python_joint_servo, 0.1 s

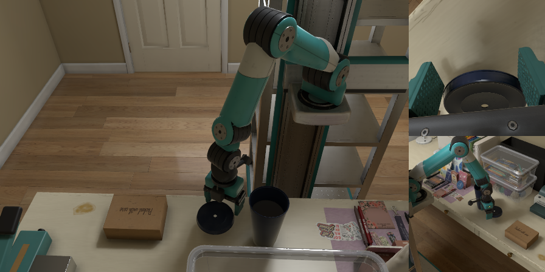R joints 45 47 113 0 20 -17, 530 -395 68, 0 0 -100, 46 89 0, 82. Torso joints 685. Camera 1154 -386 871, -75 -7 -66, -6 100 -4
arm.servo_j([0.779, 0.826, 1.970, -0.002, 0.349, -0.301])
arm.gripper.move(0.082)
torso.move(0.685)

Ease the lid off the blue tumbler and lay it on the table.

arm.servo_j([0.775, 0.918, 1.949, -0.003, 0.275, -0.297])
arm.gripper.move(0.077)
